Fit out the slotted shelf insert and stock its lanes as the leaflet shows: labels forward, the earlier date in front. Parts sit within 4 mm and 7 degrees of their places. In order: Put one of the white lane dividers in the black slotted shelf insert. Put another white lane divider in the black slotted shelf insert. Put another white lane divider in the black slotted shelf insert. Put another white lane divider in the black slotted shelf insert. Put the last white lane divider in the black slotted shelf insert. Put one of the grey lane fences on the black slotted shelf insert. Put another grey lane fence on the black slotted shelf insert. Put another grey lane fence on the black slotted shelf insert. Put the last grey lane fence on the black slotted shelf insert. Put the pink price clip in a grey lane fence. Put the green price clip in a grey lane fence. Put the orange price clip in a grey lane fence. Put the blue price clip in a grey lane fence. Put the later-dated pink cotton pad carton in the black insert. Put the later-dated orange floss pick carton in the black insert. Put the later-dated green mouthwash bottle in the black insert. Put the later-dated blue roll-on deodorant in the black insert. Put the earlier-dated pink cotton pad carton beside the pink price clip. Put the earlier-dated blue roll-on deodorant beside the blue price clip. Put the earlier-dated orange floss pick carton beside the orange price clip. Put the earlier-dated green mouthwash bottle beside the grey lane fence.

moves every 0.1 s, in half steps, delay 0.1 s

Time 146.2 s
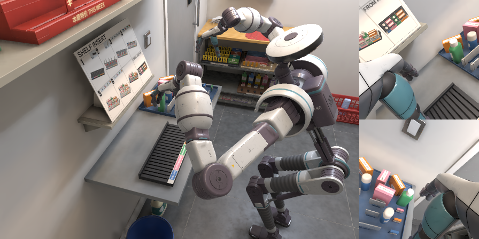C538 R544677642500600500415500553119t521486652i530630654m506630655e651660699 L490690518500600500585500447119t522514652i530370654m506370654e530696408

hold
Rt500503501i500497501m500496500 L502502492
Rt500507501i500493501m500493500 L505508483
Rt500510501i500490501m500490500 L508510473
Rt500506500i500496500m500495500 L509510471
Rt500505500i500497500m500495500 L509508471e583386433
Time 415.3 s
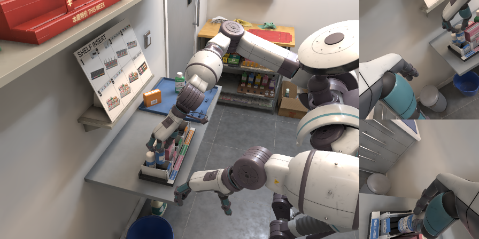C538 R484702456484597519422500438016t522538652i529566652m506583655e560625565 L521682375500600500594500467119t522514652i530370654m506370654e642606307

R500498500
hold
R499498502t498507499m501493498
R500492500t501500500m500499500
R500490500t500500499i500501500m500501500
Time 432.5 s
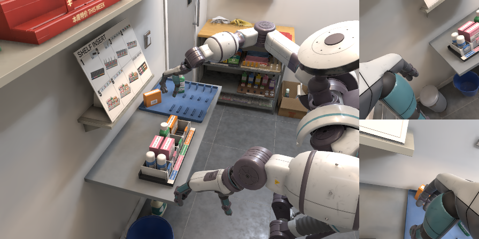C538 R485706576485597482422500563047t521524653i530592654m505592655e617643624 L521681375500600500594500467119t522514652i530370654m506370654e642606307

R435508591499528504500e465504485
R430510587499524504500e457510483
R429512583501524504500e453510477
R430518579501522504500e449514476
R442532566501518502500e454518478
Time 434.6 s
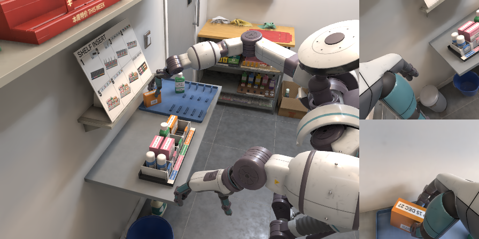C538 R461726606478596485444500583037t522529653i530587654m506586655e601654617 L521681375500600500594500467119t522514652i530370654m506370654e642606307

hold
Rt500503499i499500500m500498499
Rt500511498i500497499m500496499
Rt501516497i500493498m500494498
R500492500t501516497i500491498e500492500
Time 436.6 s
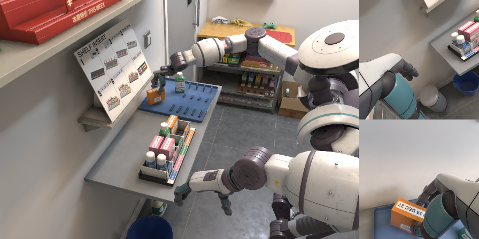C538 R467722606478596485444500583033t522531653i530584654m506584654e606650620 L521682375500600500594500467119t522514652i530370654m506370654e642606307

R500520500t501511498i500493499m500495499
R500514500t500504500i500498500m500498500
R500508500t500499500i500501500m500501500
hold
Ri500501500m500501500
Rt500500499i500501500m500501500
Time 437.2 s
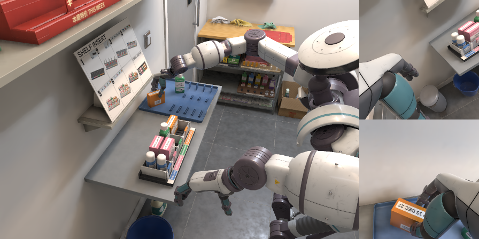C538 R467726606478596484443501582036t522529653i530586654m506586655e606653620 L521681375500600500594500467119t522514652i530370654m506370654e642606307

Rt500498500i500503500m500503500
Rt500494500i500506500m500506500
hold
hold
R500496500t500499500
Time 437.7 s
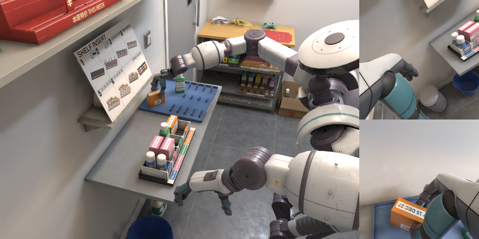C538 R467726606478596484443501582047t522524653i530592654m506592655e606653620 L521682375500600500594500467119t522514652i530370654m506370654e642606307

R500478500
R500458500i500501500m500501500
R502444499500496500500e508472502
R505448497502492501500t500498500i500502500m500502500
R507464496502482499500t500497500i499503500m500503500
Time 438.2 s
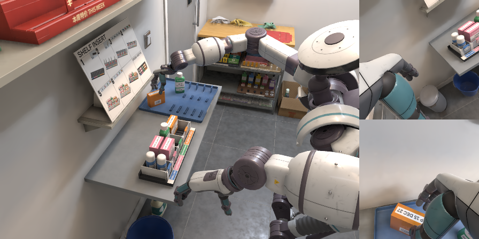C538 R468718606478596484442500581049t522523653i530593654m506593655e607650620 L521682375500600500594500467119t522514652i530370654m506370654e642606307

R510484495505472497500t500498500i499501500m500501500
R512494493505466497500t500496500i500504500m500504500
R513496491505464497500t500498500i500501500m500501499
R516496488505464497500t500496500i500504500m500504499e522496511
R516496488505464497500t500499500i500501500m500501500e520492508
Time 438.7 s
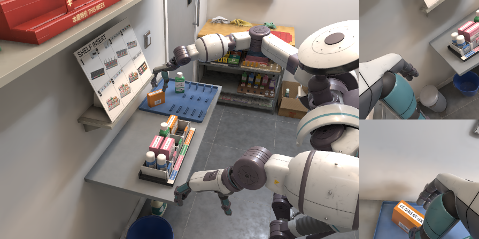C538 R470714604484597484423498564057t521519653i530597654m506596654e612648622 L521681375500600500594500467119t522514652i530370654m506370654e642606307

R516496488505464497500t500496500i500504500m500504500
R514492489504464499500t500499500i500501500m500501500
R516504490505466497500t500495500i500504500m500504500
R515498492505466497500t500499500i500501500m500501500
R516494490505464497500t500496500i500504500m500504500
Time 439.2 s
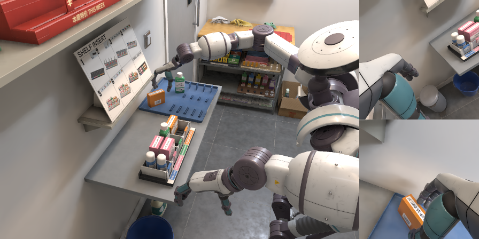C538 R475714601491599486407497538065t521515653i530601654m506601654e616648625 L521682375500600501594500467119t522514652i530370654m506370654e642606307

R516496490505464497500t500499500i500501500m500501500e509500505
R513496491505464497500t500496500i500504500m500504500e508500502 Le498502499
R512496495505464497500t500499500i500501500m500501500e506502502
R507492498505464497500t500496500i500504500m500504500
R503502497505462497500t500499500i500501500m500501500
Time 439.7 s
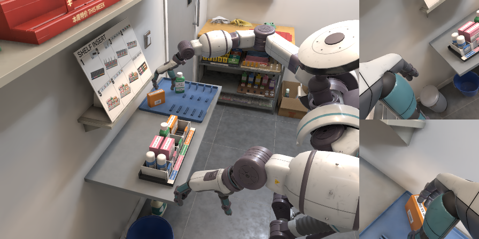C538 R478712599497599489400497507072t521512653i530604654m506604654e619648626 L521681375500600500594500467119t522514652i530370654m506370654e642606307

R496500499505464497500t500496500i500504500m500504500
R489496501504464499500t500499500i500501500m500501500
R482496505504466499500t500496500i500504500m500504500
R477498506504466501500t500499500i500501500m500501500
R470500508506468502500t500496500i500504500m500504500
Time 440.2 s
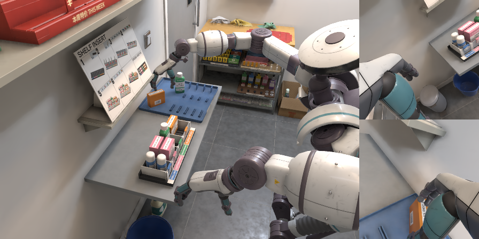C538 R476712600500600494403499476080t521508653i530608655m506608654e614652624 L521681375500600500594500467119t522514652i530370654m506370654e642606307

R464502510506468502500t500499500i500501500m500501500e451512477
R459500513506466502500t500496500i500504500m500504500e438510471
R459500513506466502500t500498500i500501500m500501500
R466512509504474501500t501495500i500504500m500504500
R477524506504482501500t501493500i500506500m500506500
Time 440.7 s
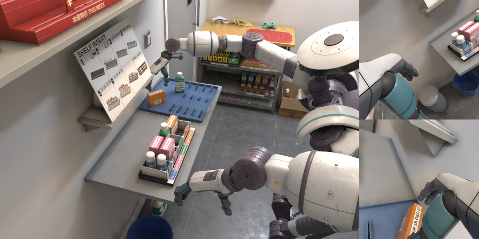C538 R467712603500600498414499449087t521505653i530612655m506612654e602656618 L521681375500600500594500467119t522514652i530370654m506370654e642607307

R491524503t500490500i500509500m500509500
Rt500490500i500510500m500511500
Rt500493500i500507500
Ri500504500
Rt500499500
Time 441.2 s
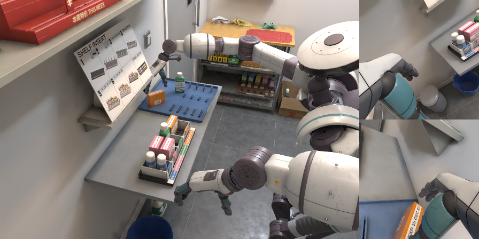C538 R465716603499600500417499444114t521491653i530625655m506625654e597659615 L521681375500600500594500467119t522514652i530370654m506370654e642607307

R500512500t500501500i500499500m500499500
R500528500
R500540500t500503500i500497500m500497500
R498540499t500503500m500498500
R498532499t500507502i500496501m500496501e499508498
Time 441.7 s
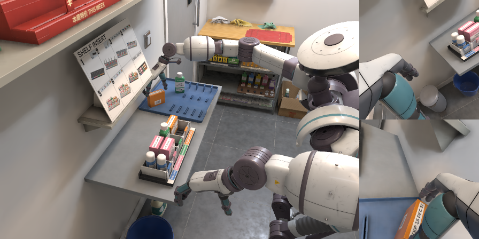C538 R465721603500600500417500445110t521493653i530623655m506623654e597661615 L521682375500600500594500467119t522514652i530370654m506370654e642607307

R500524500t500502500i500498500m500497500
R500514500t500503499i500496499m500495500
Rt500496499i500502499m500495500
Rt500501500i500500501m500499500
Rt500509502i500496502m500499500
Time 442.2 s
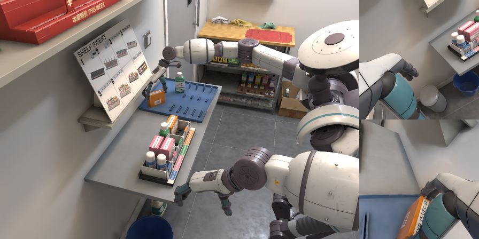C538 R465726603499600500417499445105t521494653i530621654m506618654e597663614 L521682375500600500594500467119t522514652i530370654m506370654e642606307

Rt500516503i500489502m500497500
Rt500514502m500494500
Rt500514501i499491501m500493500
R500498500t500513501
R500476500500502500500
R506456495500504500500i500492501
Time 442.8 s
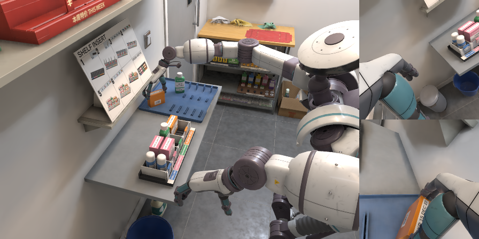C538 R465726603500600500417500445099t521499654i530618656m506618654e597663614 L521682375500600500594500467119t522514652i530370654m506370654e642606307

R523452478500516500500
R544470459500530500500
R554480445500538500500e574454539
R555484442499540502500e564452532
R553486441498540499500e560450524
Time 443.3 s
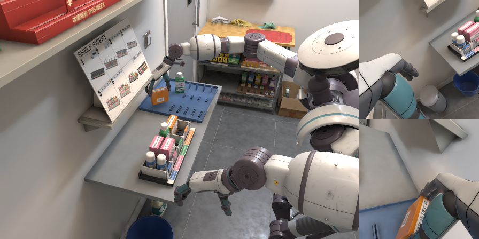C538 R472717596500600500408500460099t521499654i530618656m505618654e607655621 L521682375500600501594500467119t522514652i530370654m506370654e642607307

R553488441498540499500e545462518
R549484442498540499500e538464512
R549484442500540500500
R547482441500540500500
R549488442499540498500
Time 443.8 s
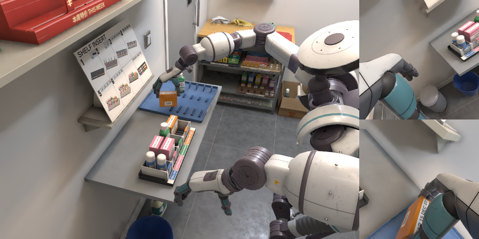C538 R485713582499600500400499494099t521499654i530618656m506618654e619645625 L521681375500600501594500467119t522514652i530370654m506370654e642606307

R548486444499542498500
R548486444501542498500e495476494
R549486442501540498500
R551484442501540498500
R550484444501540498500
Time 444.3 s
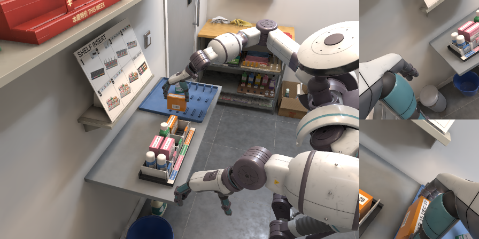C538 R498711568499600499404499529099t521499654i530618656m506618654e620641625 L521682375500600500594500467119t522514652i530370654m506370654e642607307

R550486444501540498500
R550486444501540498500e464478481
R553486443499540496500e461470478
R553486443499540496500e452472471
R553488443501540496500e449476470
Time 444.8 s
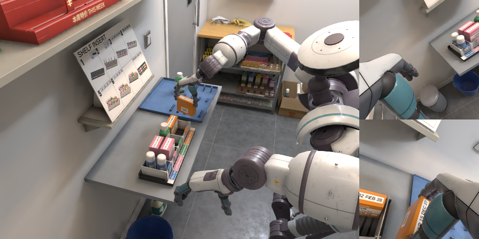C538 R511707554498600499420499560099t521499654i530618656m506618654e614636622 L521681375500600500594500467119t522514652i530370654m506370654e642607307

R548488446501540496500e445478467
R543488448501540496500e442480464
R531490453499540496500e439480459
R520490454501540496500e437464452
R505492457501542496500e434440436
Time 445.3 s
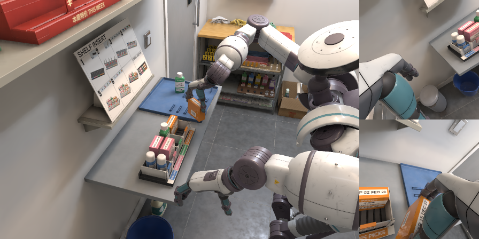C538 R523704541498600499446500584099t521499654i530618656m506618654e602631614 L521681375500600500594500467119t522514652i530370654m506370654e642606307

R493494462501542496500e438428429
R477494466499540496500e441432426
R467496471499540496500e443444426
R456496474501540498500e440464428
R446498477501540498500e441482432
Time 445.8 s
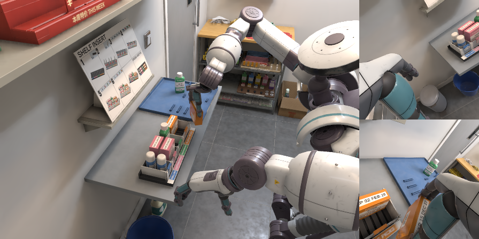C538 R520702532499600499478501598099t521499654i530618656m506618654e587617597 L521681375500600500594500467119t522514652i530370654m506370654e642606307

R442500476501540498500e443480426
R442500476500540500500e448476424
R443498474502540501500e452474423
R446500477502538501500e456478424
R457512483500528500500e464492441
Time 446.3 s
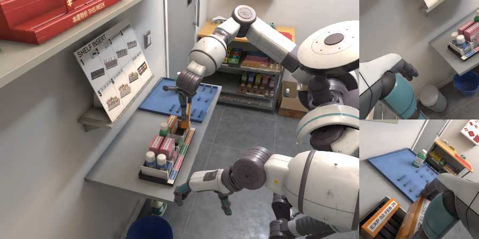C538 R507702526499600499514501599099t521499654i530618656m506618654e574611579 L521682375500600500594500467119t522514652i530370654m506370654e642606307

R474526490499518502500
R489522495
hold
R500500500500500500500
hold
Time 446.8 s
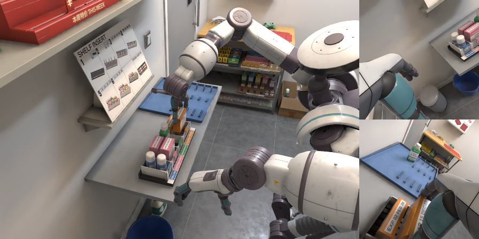C538 R500706523499600499529501596099t521499654i530618656m506618654e568612571 L521682375500600500594500467119t522514652i530370654m506370654e642606307

hold
R498522499500498500500
R498544499
R500564500499498498500
R498564499
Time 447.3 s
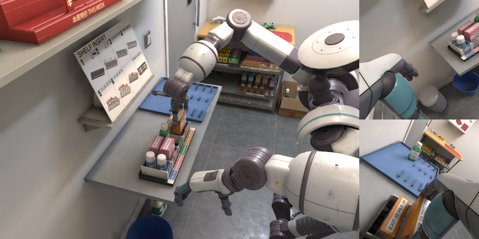C538 R500710523499600499528501596099t521499654i530618656m506618654e567614571 L521682375500600500594500467119t522514652i530370654m506370654e642607307

R500554500e487526496
R501536498t499509501i500494501m500496501
R501518498t500503500i500498500m500498500
R500508500t500499500i500501500m500501500
R499504502
